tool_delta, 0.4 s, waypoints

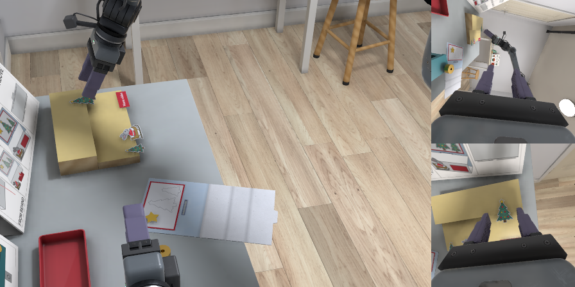R -278 827 1170, -44 89 -13, -27 0 96, 57. L -104 670 601, -22 0 98, 0 -100 0, 41. Camera 911, 1 65 76, 100 -2 0

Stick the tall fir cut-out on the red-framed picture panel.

R484499524499500500500
